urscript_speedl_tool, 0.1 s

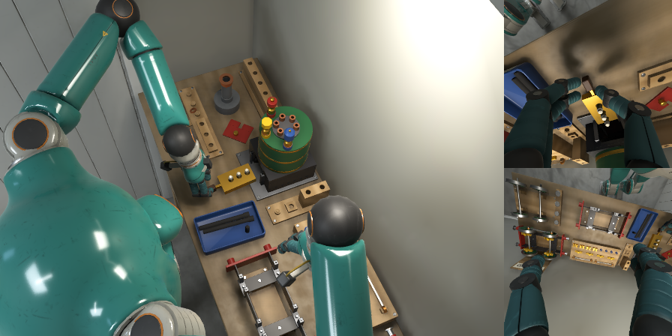R 124 873 273, 1 100 0, -61 1 80, 126, tips 0 -75 146, 12 74 147, -12 74 147. L -95 1229 635, 20 98 6, 6 -7 100, 20, tips 0 19 145, 12 -18 147, -12 -18 147. Base. Camera 1277, 2 87 48, 100 -2 0

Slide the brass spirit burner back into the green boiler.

speedl(in_tool([0.000, 0.000, 0.000, 0.00, 0.00, 0.00]), a=5) # right
rq_move(0) # right
set_thumb([0.000, 0.000, 0.000]) # right
set_index([0.000, 0.000, 0.000]) # right
set_middle([0.000, 0.000, 0.000]) # right
speedl(in_tool([0.015, -0.006, 0.078, 0.02, -0.01, 0.09]), a=5) # left
rq_move(214) # left
set_thumb([0.000, 0.000, 0.000]) # left
set_index([0.000, 0.000, 0.000]) # left
set_middle([0.000, 0.000, 0.000]) # left
set_base([0.000, 0.000, 0.00])
